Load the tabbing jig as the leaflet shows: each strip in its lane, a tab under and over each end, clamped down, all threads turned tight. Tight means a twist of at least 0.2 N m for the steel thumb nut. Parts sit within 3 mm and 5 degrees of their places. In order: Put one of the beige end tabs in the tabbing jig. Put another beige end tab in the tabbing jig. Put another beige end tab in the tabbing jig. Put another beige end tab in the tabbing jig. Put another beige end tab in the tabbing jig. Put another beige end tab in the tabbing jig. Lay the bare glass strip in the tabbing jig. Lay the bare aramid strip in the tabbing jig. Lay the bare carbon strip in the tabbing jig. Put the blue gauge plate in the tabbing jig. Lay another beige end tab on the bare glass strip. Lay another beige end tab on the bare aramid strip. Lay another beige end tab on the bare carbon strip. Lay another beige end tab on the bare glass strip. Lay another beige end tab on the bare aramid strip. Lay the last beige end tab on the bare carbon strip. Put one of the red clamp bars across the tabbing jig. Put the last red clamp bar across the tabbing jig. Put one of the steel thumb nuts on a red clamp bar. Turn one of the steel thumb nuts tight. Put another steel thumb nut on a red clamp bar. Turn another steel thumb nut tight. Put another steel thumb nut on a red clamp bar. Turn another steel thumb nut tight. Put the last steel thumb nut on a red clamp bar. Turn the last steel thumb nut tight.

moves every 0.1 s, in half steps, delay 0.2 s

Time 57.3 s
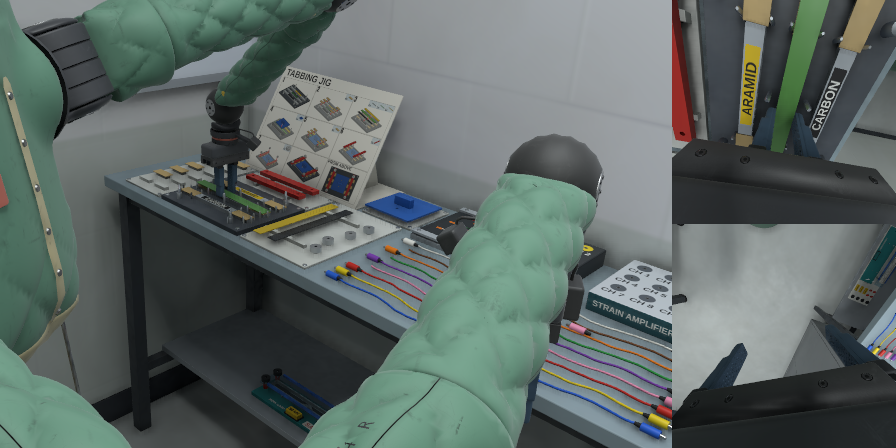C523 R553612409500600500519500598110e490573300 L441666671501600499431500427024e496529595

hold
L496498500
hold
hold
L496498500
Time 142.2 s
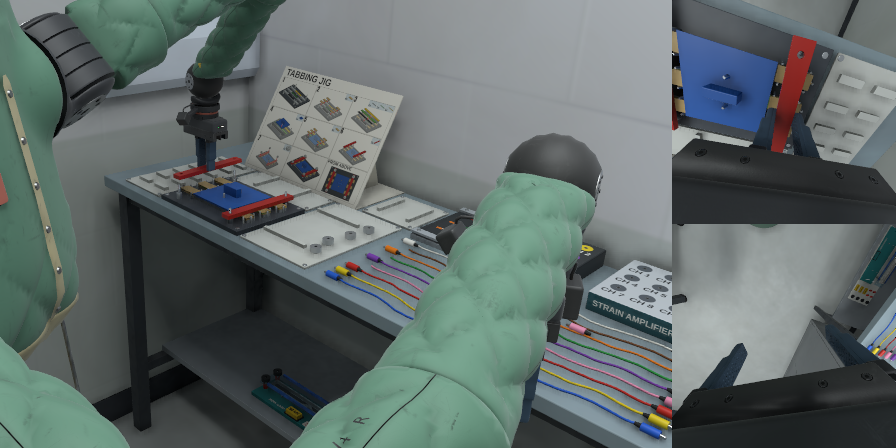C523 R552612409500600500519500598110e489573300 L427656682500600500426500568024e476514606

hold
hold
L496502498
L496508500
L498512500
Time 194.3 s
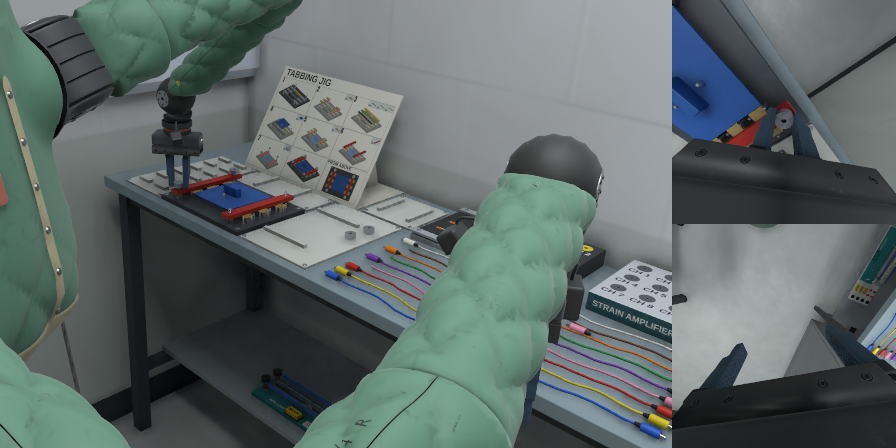C523 R553612409500600500519500598110e489573300 L413661668500600500403500526023e481522606

L498500500500614500500e482480505
L498500500500614498500
L498500500500610498500
L498500500502604498500
L500500500502566498500
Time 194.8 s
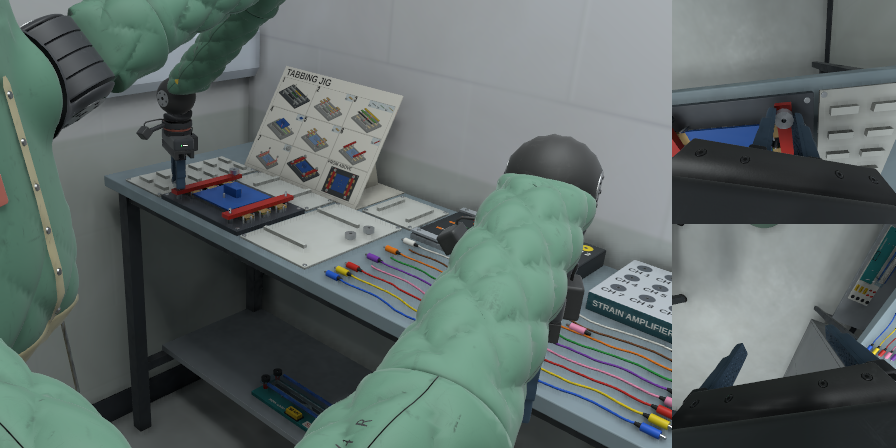C523 R553612409500600500519500598110e489573300 L413661668500600499474501596023e476517607

hold
L500500500500504500500
hold
hold
L498500500500500500510
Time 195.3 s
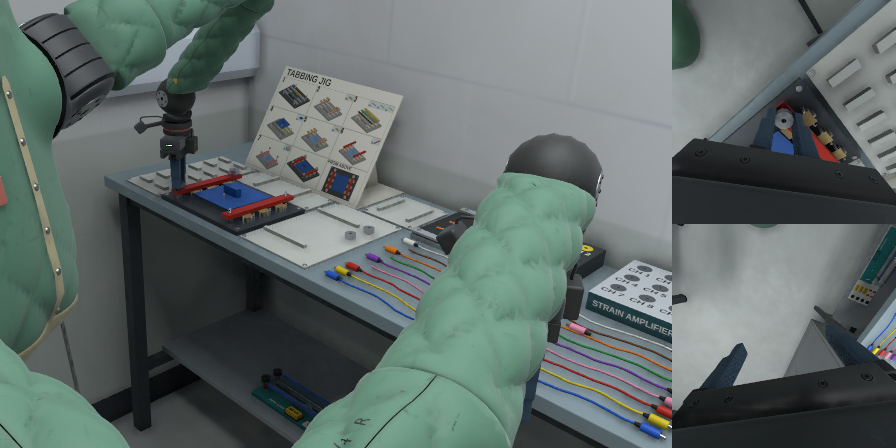C523 R553612409500600500519500598110e489573300 L413661668500600500513500599023e474516608

hold
hold
L498500498
L498496498502494500500
L498494498502454500500
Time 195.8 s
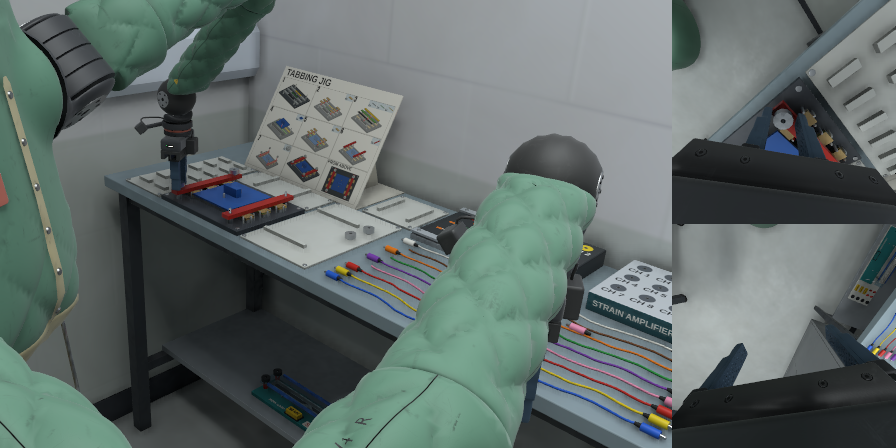C523 R553612409500600500519500598110e489573300 L413662668500600499513501599033e474516608

L498496498500412498500e520516493
L498498498500392498500
L496498498500390500500
L496496498498392500500
L498496498500392500500e520520493
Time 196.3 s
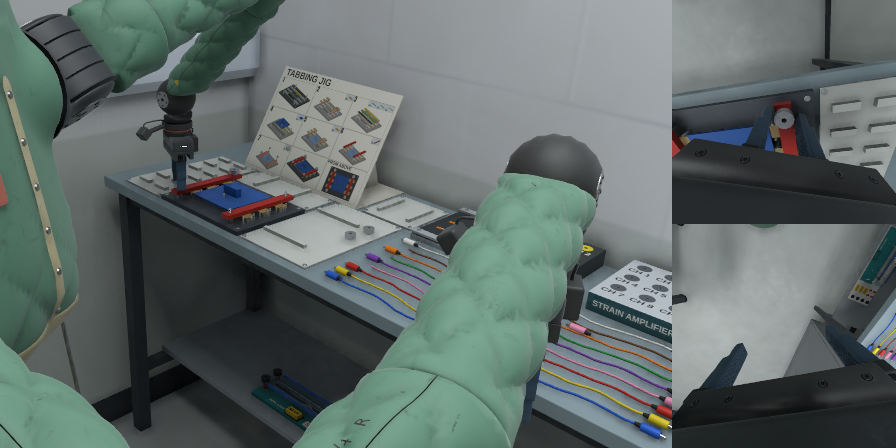C523 R553612409500600500519500598110e489573300 L413662668500600500441500581033e479520606

L498496498500392500500
L498496498500388500500
L498498498500388500500
L498498498500388500500e514514494
L498496498500388498500
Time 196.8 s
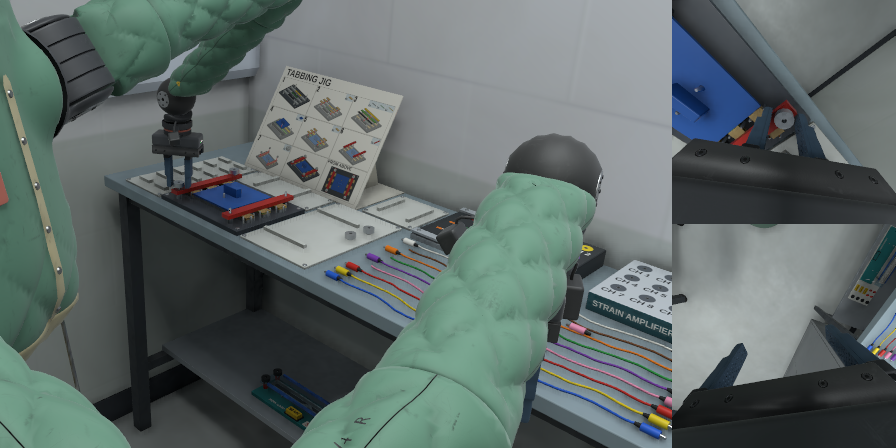C523 R552612409500600500519500598110e489573300 L413661668500600500400500490033e484525605

L498496498500390498500
L498496498500392500500
L498496500500392500500
L498496498500390500500e516514491
L498498498500388500500
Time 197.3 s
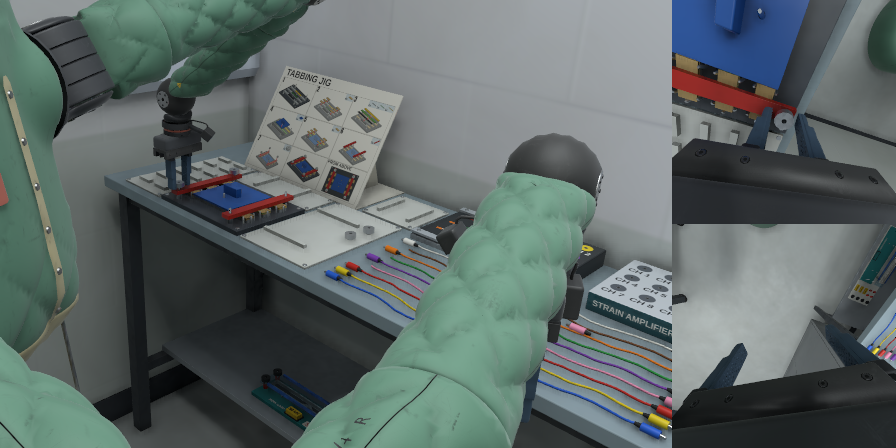C523 R553612409500600500519500598110e489573300 L413661668500600500458500409033e487529603

L498498498500390500500
L496496498500390500500e512512494
L496496498500390500500
L498496498500390500500
L498496500500390500500
